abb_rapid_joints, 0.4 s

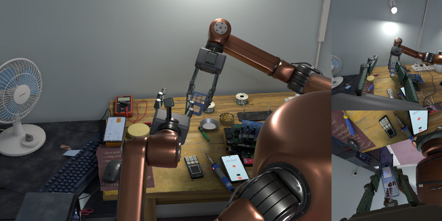R joints 55 46 -22 75 -71 101 89, 576 -137 268, -24 74 -63, -84 -49 -24, 46. L joints 28 47 4 135 -103 52 -14, 487 74 425, 58 -81 -7, -80 -55 -26, 64. Torso joints 341. Camera -336 994 1230, 56 -60 -57, -74 -67 -2
T_ROB_R: MoveAbsJ [55.3,45.8,-22.2,74.8,-70.9,100.6,88.9], vmax, fine, tool0;
T_ROB_R: g_MoveTo 46.1;
T_ROB_L: MoveAbsJ [28.2,46.5,4.4,135.5,-103.4,51.6,-14.1], vmax, fine, tool0;
T_ROB_L: g_MoveTo 63.7;
Set_torso [340.9];

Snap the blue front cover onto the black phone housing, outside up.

T_ROB_R: MoveAbsJ [49.9,40.3,-16.2,75.1,-58.1,98.4,92.0], vmax, fine, tool0;
T_ROB_R: g_MoveTo 38.4;
T_ROB_L: MoveAbsJ [35.9,43.9,-2.1,133.2,-102.6,52.4,-13.7], vmax, fine, tool0;
